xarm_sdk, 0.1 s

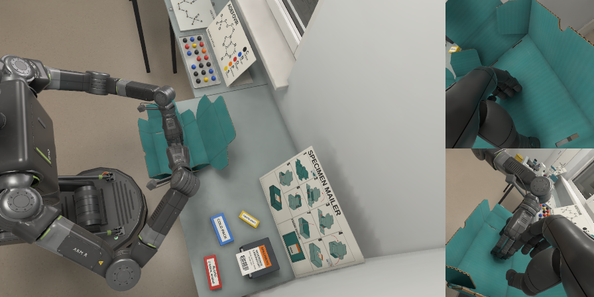R 456 -106 180, 1 26 -97, 4 97 26, 33, tips 15 23 124, 21 71 126, 4 71 125, -12 72 122, -27 74 109. L 473 56 16, 1 -1 -100, 0 100 -1, 76, tips 15 0 124, 21 -91 125, 4 -90 125, -13 -93 122, -27 -91 108. Base. Camera 410 -531 1200, 21 37 -90, 95 -30 10
right.set_servo_cartesian([456.1, -106.0, 179.6, 165.1, -0.3, 177.8])
right.set_gripper_position(289)
right.move_thumb(15.0, 23.4, 123.9)
right.move_index(21.0, 71.2, 125.5)
right.move_middle(4.1, 71.0, 125.0)
right.move_ring(-12.1, 72.0, 121.7)
right.move_little(-27.4, 74.1, 109.5)
left.set_servo_cartesian([472.6, 56.0, 16.4, -179.5, 0.5, 179.8])
left.set_gripper_position(670)
left.move_thumb(15.0, -0.1, 124.0)
left.move_index(20.8, -91.0, 125.2)
left.move_middle(4.0, -90.5, 124.5)
left.move_ring(-12.5, -92.7, 121.7)
left.move_little(-26.9, -91.1, 108.4)
base.move(0.0, 0.0, 0.0)

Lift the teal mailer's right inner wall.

right.set_servo_cartesian([447.5, -101.1, 177.5, 169.0, -1.1, 168.7])
right.set_gripper_position(336)
right.move_thumb(14.9, 19.9, 123.9)
right.move_index(21.0, 74.1, 125.5)
right.move_middle(4.1, 73.8, 125.0)
right.move_ring(-12.1, 74.4, 121.7)
right.move_little(-27.4, 76.6, 109.5)
left.set_servo_cartesian([470.2, 58.2, 3.2, -180.0, 0.1, 179.9])
left.set_gripper_position(667)
left.move_thumb(14.6, -2.6, 124.5)
left.move_index(21.6, -91.4, 125.3)
left.move_middle(3.9, -92.1, 125.5)
left.move_ring(-12.5, -92.9, 121.7)
left.move_little(-27.5, -93.9, 107.2)
base.move(0.1, 0.0, 0.0)
